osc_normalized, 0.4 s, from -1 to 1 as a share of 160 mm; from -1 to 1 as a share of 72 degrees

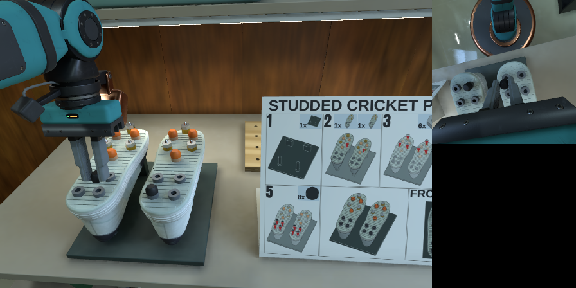R 321 -129 186, -20 5 -98, 30 95 -1, 19. Base. Camera -83 -265 478, 82 -15 -55, -21 -98 -5

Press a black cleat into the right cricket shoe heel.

[0.001, 0.011, -0.002, 0.000, 0.000, 0.000, 0.84, 0.000, 0.000, 0.000]
